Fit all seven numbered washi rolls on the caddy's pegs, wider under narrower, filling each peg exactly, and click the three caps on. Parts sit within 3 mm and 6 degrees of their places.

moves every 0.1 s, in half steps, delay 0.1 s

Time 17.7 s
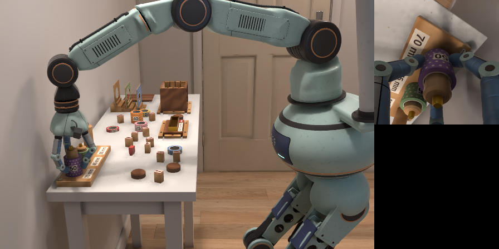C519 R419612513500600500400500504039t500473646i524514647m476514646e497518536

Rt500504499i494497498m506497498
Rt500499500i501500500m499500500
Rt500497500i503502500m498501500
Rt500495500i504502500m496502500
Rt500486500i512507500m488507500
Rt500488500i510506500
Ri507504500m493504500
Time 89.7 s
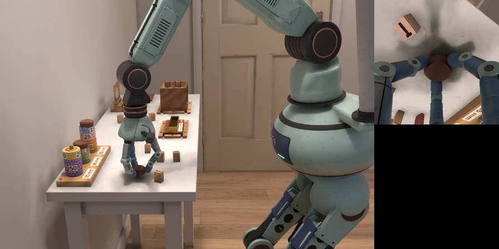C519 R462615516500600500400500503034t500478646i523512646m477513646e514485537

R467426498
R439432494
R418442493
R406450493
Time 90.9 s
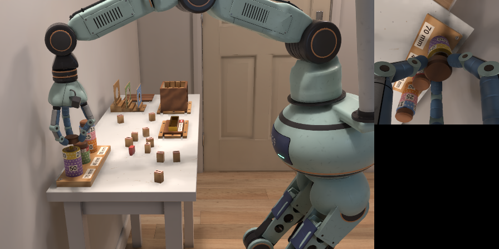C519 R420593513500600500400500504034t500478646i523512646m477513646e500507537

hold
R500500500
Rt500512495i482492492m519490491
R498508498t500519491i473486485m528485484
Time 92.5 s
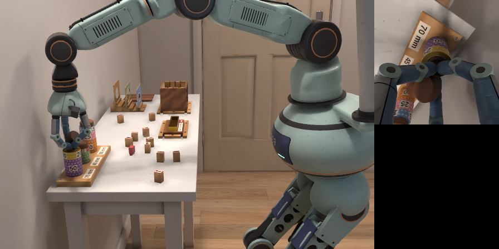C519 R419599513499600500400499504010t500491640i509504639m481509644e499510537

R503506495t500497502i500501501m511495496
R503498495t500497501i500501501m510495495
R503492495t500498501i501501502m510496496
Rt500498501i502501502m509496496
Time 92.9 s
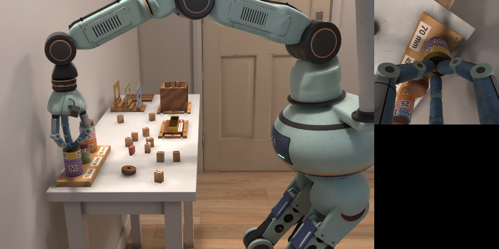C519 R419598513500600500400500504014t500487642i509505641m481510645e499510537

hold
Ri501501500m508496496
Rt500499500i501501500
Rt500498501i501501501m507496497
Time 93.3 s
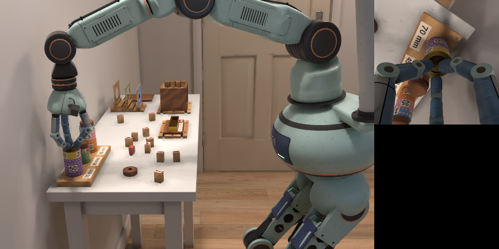C519 R419598513500600500400500504017t500486643i511506642m481511645e499510537

R501494496t500494502i506504502m503499498
R501490496t500484503i514508504m494504500
R504486497t500480503i519511504m488508501
R504482499500498500500t500484502i516509503m487508502
R508474501501494496500m491505501
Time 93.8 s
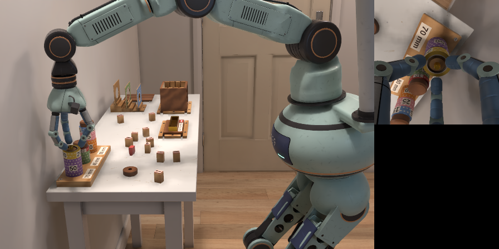C519 R420596513500600500400500504046t500468647i526515646m474515646e500508537

R514472502505488493500
R523478503511480488500i502501500
R529490504514472484500
R531498504516470484500
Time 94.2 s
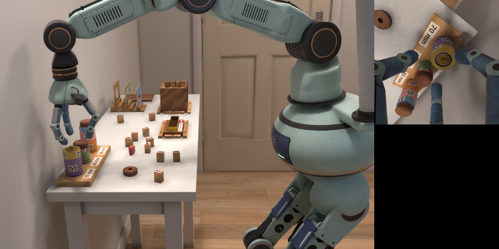C519 R424590514506600506401506492059t500463647i532519647m467519647e501508535

R531502506516470484500
R533504506516470484500
R533504504516470482500
R533504504516470482500
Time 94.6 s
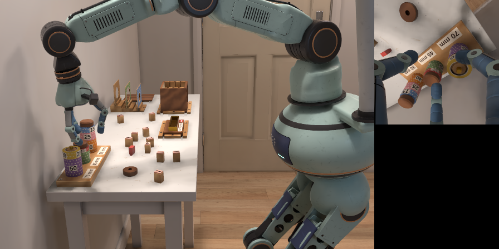C519 R431591515515597519406520471059t500463647i533519647m467519647e501510531

R533506504516470484500
R535506503516470484500
R533504504516470484500
R533504504516470484500
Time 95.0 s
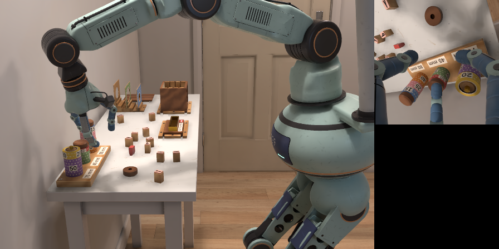C519 R439592516520592534418535454059t500463647i533519647m467519647e503510527

R533506506516470484500
R533508506516470484500
R533512504516470484500
R529518502516470484500
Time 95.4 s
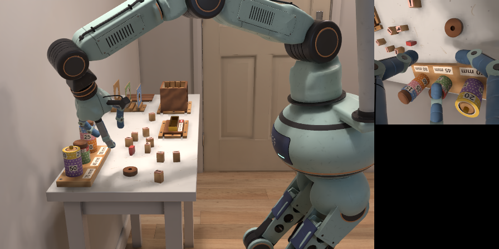C519 R446593518521584550436550442059t500463647i533519647m467519647e505509523

R524522501516470484500
R520528501516470484500
R516532500516470484500
R514532500516470484500
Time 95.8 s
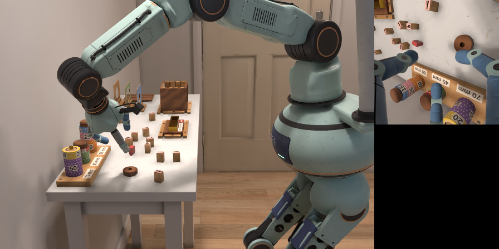C519 R451598519518575564457564437059t500463647i533519647m467519647e506513518

R514532500516470484500
R514532500516470484500
R512534500516470484500
R512532500514472486500
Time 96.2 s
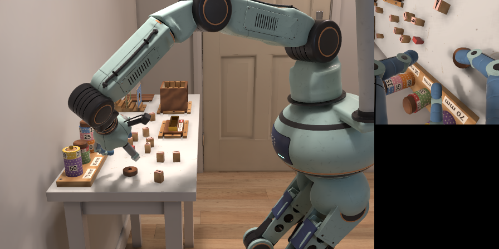C519 R453605519511565575480576438059t500463647i533519647m467519647e507518513

R510526501511478488500
R508518499509482491500
R504512499505488493500
hold
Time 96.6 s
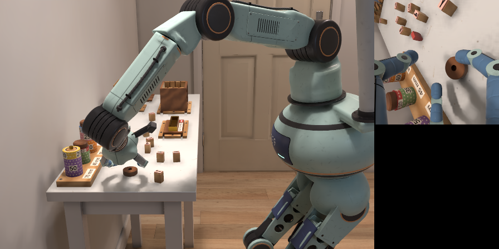C519 R455610519504558581497582442059t500463647i533519647m467519647e508521510

hold
hold
Rt500504502
Rt500505501
Rt500513496
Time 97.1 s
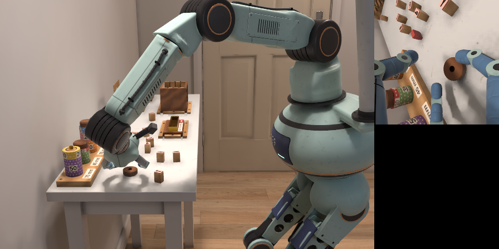C519 R455610519503558582498582442058t500465648i533519647m467519647e508521510

Rt500513496
Rt500513495
Rt500512495
Rt500512494
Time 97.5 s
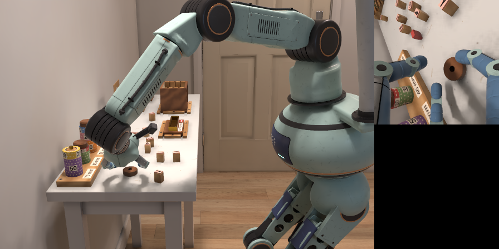C519 R455610519503558582498582442047t500480643i533519647m467519647e508521510

Rt500512494
Rt500511493
Rt500510494
Rt500508495
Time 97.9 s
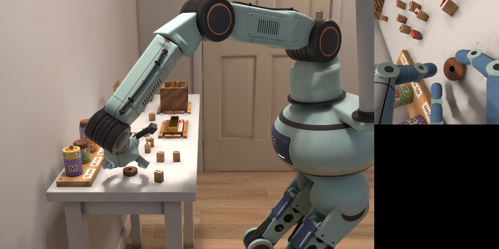C519 R455610519503558582498582442038t500495635i533519647m467519647e508521510

Rt500507496
R500504500t500507496
R501514504t500507496
R501524508t500508493
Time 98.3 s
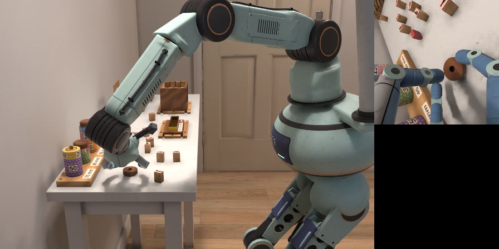C519 R455611519503558582498582442038t500505630i533519647m467519647e508522510

R501526506t500508494
R498524502t500508494
R498516500t500507494
R500510500t500507493
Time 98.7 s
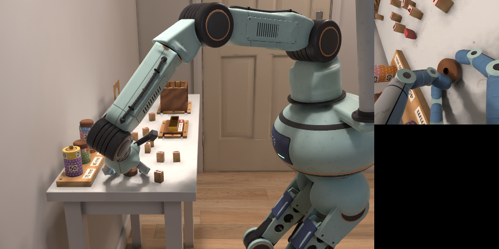C519 R455616520503558582498582442044t500515622i533519647m467519647e507526510

Rt500507493
Rt500507493
Rt500506493
hold
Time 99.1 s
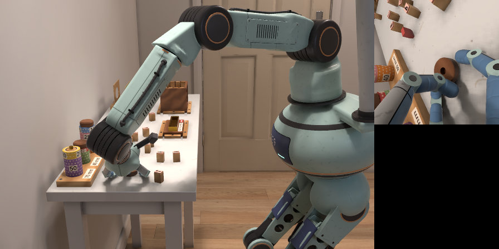C519 R455617520503558582498582442050t500524614i532518647m467518646e507526510

Rt500502497i496498501m504499501
Rt500501497i497499501m503499501
hold
Rt500501498
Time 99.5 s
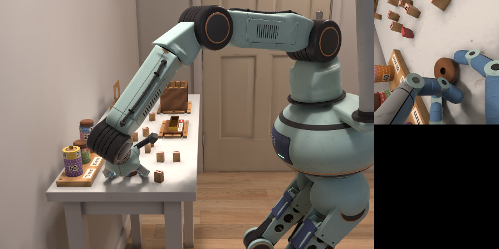C519 R455617520503558582498582442048t500527609i530517648m470517647e507526510

Rt500501497
Rm501500500
hold
Rt500500497
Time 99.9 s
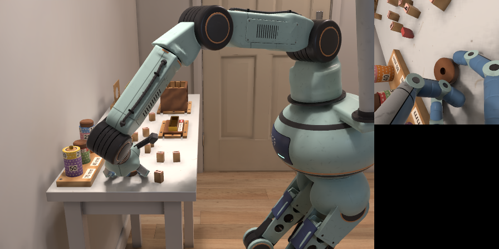C519 R455617520503558582498582442048t500528604i530517648m471517647e507526510

hold
hold
Rt500501499
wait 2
R500494500
R500486502
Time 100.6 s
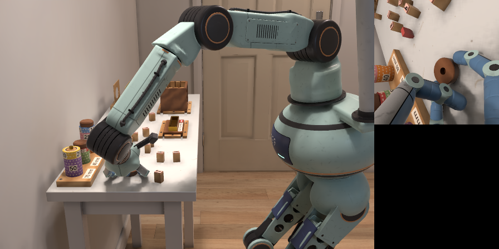C519 R455617520503558582498582442049t500529602i530517648m471517647e507525510

R500482502492498499500
R501482504482498499500
R501480506471498498500
R499482506464498499500
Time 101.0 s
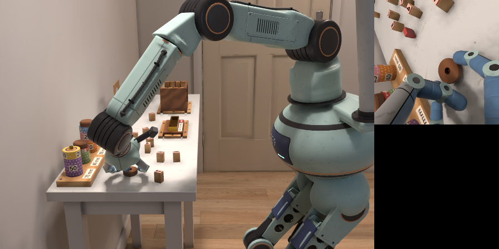C519 R455613521503565576499576435049t500529602i530517648m471517647e508515513

R499484506462500499500
R499488506463500497500
R496492503463498497500
R496494503461498497500
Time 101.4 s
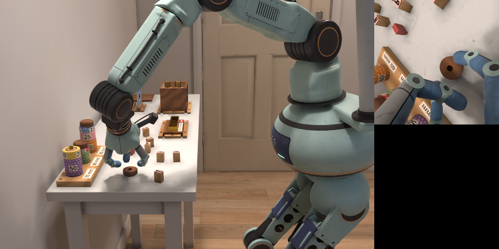C519 R455611522503583556501556417049t500529602i530517648m471517647e509501522

R496496503461498497500
R496500503462498499500
R496502503462498499500
R496502503461498497500
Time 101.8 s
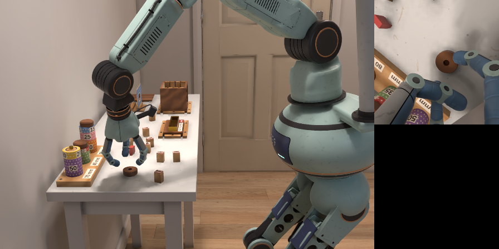C519 R454611521503595530503530405049t500529602i530517648m471517647e510492531

R496502501461498497500
R496504501463498497500
R496504501463498497500
R496506501461498497500
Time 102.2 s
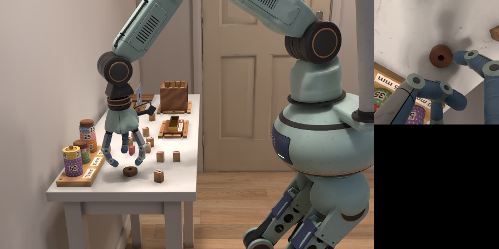C519 R453612520505600502505502400049t500529602i530517648m471517647e510489540

R496506501462498499500
R496508499462498499500
R498508498463498497500
R498510498463498497500
